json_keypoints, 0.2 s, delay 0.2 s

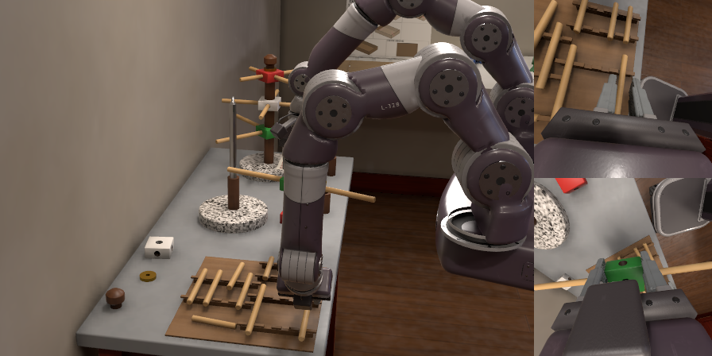R 479 -101 188, 0 0 -100, -100 9 0, 57. L 368 137 50, 17 -68 -71, -97 -25 1, 24. Base. Camera -26 1217 763, 38 -84 -38, -91 -41 1
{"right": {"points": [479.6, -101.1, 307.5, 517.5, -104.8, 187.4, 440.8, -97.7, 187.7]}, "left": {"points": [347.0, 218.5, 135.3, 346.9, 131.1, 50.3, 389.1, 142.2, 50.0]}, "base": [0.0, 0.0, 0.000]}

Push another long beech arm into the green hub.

{"right": {"points": [479.7, -101.2, 307.7, 512.6, -104.3, 187.6, 445.9, -98.3, 187.9]}, "left": {"points": [347.8, 218.0, 109.7, 347.7, 130.6, 24.7, 389.9, 141.7, 24.4]}}
